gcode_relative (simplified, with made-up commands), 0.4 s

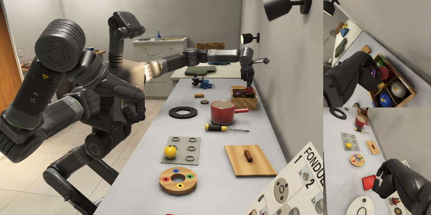R 385 -466 1083, 0 0 -100, 57 82 0, 1, tips 18 34 107, 19 59 108, 7 43 74, -10 40 66, -22 39 60. L 572 590 892, -1 -1 -100, -7 -100 1, 0, tips 18 -34 106, 19 -55 108, 7 -43 68, -10 -41 60, -22 -40 54. Base. Camera 663 -886 1316, -38 85 -35, 92 39 -5

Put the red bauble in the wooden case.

T1 G91 G1 X0.0 Y0.0 Z0.0 A0.0 B0.0 C0.0 S1.5
T2 G91 G1 X-0.6 Y0.1 Z-44.6 A0.0 B0.0 C0.0 S0.0
